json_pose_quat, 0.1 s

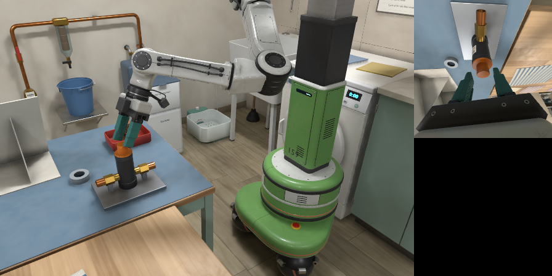R 845 116 967, 47 10 -88, -22 98 0, 46. Camera 1068 933 1415, -46 -75 -48, -85 53 -1
{"arm": {"position": [0.845, 0.116, 0.967], "rotation": [0.245, -0.106, 0.963, 0.026], "gripper": 0.046}}

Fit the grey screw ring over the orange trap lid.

{"arm": {"position": [0.841, 0.109, 0.990], "rotation": [0.238, -0.125, 0.963, 0.024]}}
